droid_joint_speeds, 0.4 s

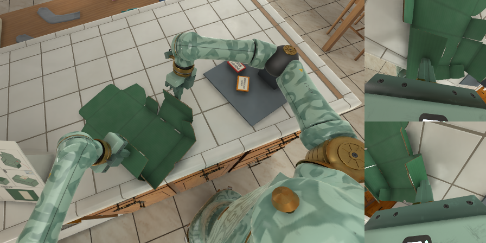R joints 95 40 -79 85 134 -106 75, 544 -173 1040, -2 31 -95, 7 -95 -31, 0. L joints 100 36 -86 95 129 -94 92, 514 102 1040, 2 -31 -95, 7 -95 31, 0. Torso joints 319. Base. Camera 236 65 1648, 33 -27 -91, -71 -71 -5

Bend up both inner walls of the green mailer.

[0.13, -0.43, -0.21, -0.03, -0.17, -0.04, 0.40, 1.00, 0.12, -0.55, -0.19, -0.32, -0.01, -0.14, 0.29, 1.00, 0.000, 0.000, 0.000, 0.000]
